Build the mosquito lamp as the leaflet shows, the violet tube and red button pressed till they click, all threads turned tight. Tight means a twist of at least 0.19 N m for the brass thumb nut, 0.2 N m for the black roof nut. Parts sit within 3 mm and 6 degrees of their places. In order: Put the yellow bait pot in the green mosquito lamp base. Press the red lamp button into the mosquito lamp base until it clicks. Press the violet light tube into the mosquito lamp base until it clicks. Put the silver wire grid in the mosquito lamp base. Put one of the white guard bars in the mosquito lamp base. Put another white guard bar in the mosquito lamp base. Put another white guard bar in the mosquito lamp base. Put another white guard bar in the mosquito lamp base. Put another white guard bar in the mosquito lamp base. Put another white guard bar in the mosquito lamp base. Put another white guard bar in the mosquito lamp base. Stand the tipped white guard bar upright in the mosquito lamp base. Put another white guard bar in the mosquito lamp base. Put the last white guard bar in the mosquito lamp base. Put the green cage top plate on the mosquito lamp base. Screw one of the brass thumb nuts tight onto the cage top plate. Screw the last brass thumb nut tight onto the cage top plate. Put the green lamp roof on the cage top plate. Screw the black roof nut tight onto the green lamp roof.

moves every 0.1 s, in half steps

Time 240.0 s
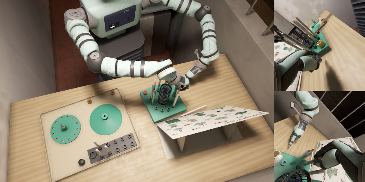C562 R554703364499600500600501499002t513531604i519545605m506547605e459663376 L575737397500600500577500564000t528435579i524407602m505466554e597691482

hold
hold
R497500503
R495504502
R496506501
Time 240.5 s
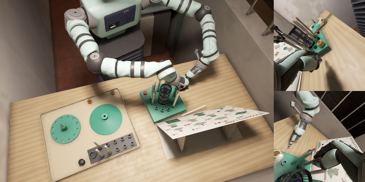C562 R554704364499600500600501499002t513530604i519544605m506547605e459664376 L575737397500600500577500564000t528435579i524407602m505466554e597691482

R497504501
hold
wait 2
Lt500501502m500500501
Lt499513513i499501501m500502510
Lt494540525i497502501m500491534
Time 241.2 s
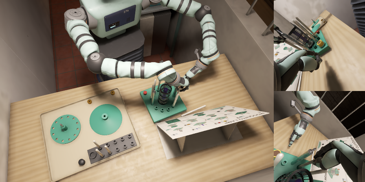C562 R554705364499600500600501499002t513530604i519544605m506547605e459665376 L575737397500600500577500564000t528437583i524407602m505467556e597691482

Lt490562523i496503502m500465548
Lt489556512m501445538
Lt489542500m501453518
Lm500474502
Lm500490499
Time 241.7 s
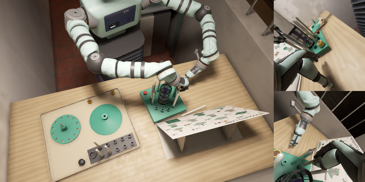C562 R554705364499600500600501499002t513530604i519544605m506547605e459665376 L575737397500600500577500564081t514506605i520410604m505414606e597691482

hold
hold
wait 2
Rt499507498i500499499
hold
hold
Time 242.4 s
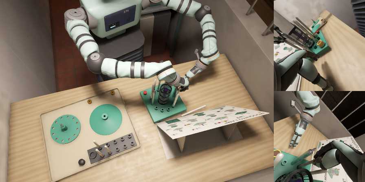C562 R554705364499600500600501499003t513531604i520545604m506547605e459665376 L575737397500600500577500564081t512510603i520410604m505411605e597691482

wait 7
Rt500504499i500499500m500497499 Lt500491501i500508501m500505500
R496496501501502498500t500501500i500499500m500499500 Lt500485501i500514501m500511500
R496496501501504498500t500499500i500501500m500501500 Lt500485501i500514501m500512500
R497498503500504500500t500499500i500502500m500502500 Lt500488500i500512500m500512500
Rt500498500i500503500m500503500 Lt500488500i500512500m500512500
